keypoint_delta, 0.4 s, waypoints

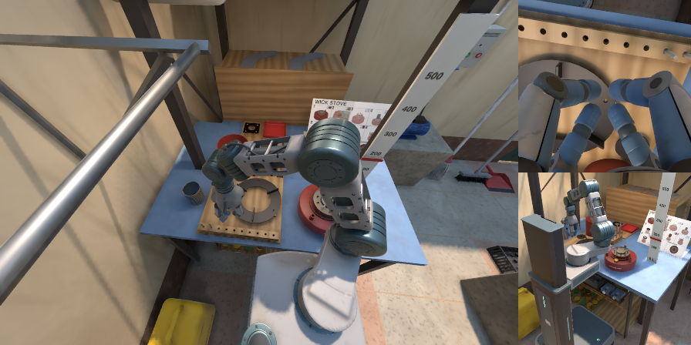R -107 637 308, 1 100 -1, -73 1 68, 18, tips 0 -18 158, 19 0 157, 0 18 158, -19 0 158. Base. Head 7 53. Camera 793, 0 79 61, 100 0 0

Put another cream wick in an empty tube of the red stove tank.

R408545474494499503501499497t500500500i500500500m500500500r499500500 B500500500
